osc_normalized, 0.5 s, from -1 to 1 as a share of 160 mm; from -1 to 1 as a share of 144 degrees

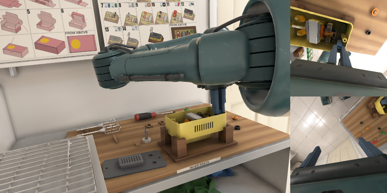R 416 -27 1236, 0 0 -100, 0 100 0, 110. L 332 241 1009, 1 -4 -100, 50 -87 4, 11. Base. Camera -270 352 1213, 95 18 -25, 16 -98 -9

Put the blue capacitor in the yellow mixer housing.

[0.000, 0.000, 0.000, 0.000, 0.000, 0.000, -1.00, 0.002, 0.001, -0.091, 0.000, 0.000, 0.000, 1.00, 0.000, 0.000, 0.000]
